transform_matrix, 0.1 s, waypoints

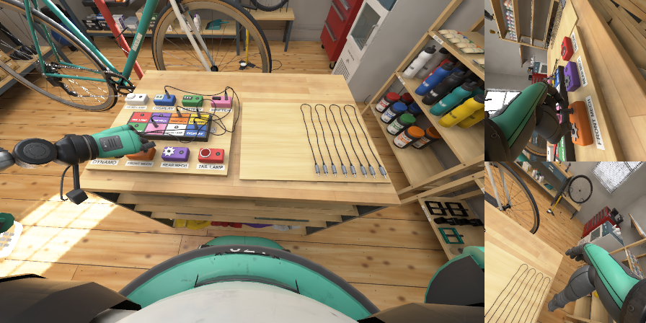R 572 -302 430, 0 0 -100, 100 0 0, 96, tips 15 -12 123, 21 106 124, 4 106 125, -13 107 122, -28 104 102. L 403 331 59, 56 13 -82, -34 94 -8, 0, tips 17 -36 106, 18 -57 110, 7 -45 62, -10 -43 56, -22 -42 51. Base. Head 3 53. Camera 121 2 472, 51 3 -86, 5 -100 -1
right matrix: -0.001 1.000 -0.003 0.572 1.000 0.001 0.000 -0.302 0.000 -0.003 -1.000 0.430; gripper: 0.096; thumb: 0.015 -0.012 0.123; index: 0.021 0.106 0.124; middle: 0.004 0.106 0.125; ring: -0.013 0.107 0.122; little: -0.028 0.104 0.102
left matrix: -0.755 -0.338 0.562 0.403 -0.319 0.938 0.135 0.331 -0.572 -0.077 -0.816 0.059; gripper: 0.000; thumb: 0.017 -0.036 0.106; index: 0.018 -0.057 0.110; middle: 0.007 -0.045 0.062; ring: -0.010 -0.043 0.056; little: -0.022 -0.042 0.051
base: 0.000 0.000 0.000
head: 0.051 0.920

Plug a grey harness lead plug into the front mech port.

right matrix: 0.000 1.000 -0.001 0.572 1.000 0.000 0.000 -0.300 0.000 -0.001 -1.000 0.430
left matrix: -0.758 -0.338 0.557 0.400 -0.318 0.938 0.136 0.333 -0.569 -0.074 -0.819 0.048; gripper: 0.001; thumb: 0.021 -0.061 0.088; index: 0.025 -0.031 0.088; ring: -0.010 -0.043 0.055; little: -0.021 -0.042 0.051
base: 0.000 0.001 0.001
head: 0.062 0.907
